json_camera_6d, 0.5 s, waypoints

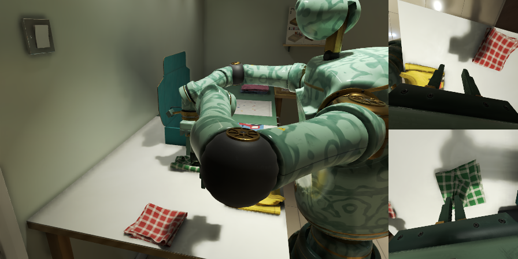R -16 80 958, -3 97 25, 25 -24 94, 8. L 50 138 663, 1 93 36, -97 -8 24, 42. Base. Camera 1266, 0 -93 -37
{"right": {"position": [-0.016, 0.080, 0.958], "rotation": [-0.968, -0.086, 0.234, 0.248, -0.236, 0.940], "gripper": 0.008}, "left": {"position": [0.050, 0.138, 0.663], "rotation": [-0.253, 0.353, -0.901, -0.967, -0.081, 0.240], "gripper": 0.042}, "base": [0.000, 0.000, 0.000]}

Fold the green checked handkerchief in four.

{"right": {"position": [-0.018, 0.080, 0.948], "rotation": [-0.968, -0.091, 0.232, 0.249, -0.289, 0.924], "gripper": 0.009}, "left": {"position": [0.051, 0.138, 0.663], "rotation": [-0.253, 0.354, -0.900, -0.967, -0.081, 0.240], "gripper": 0.042}, "base": [0.000, 0.000, 0.000]}
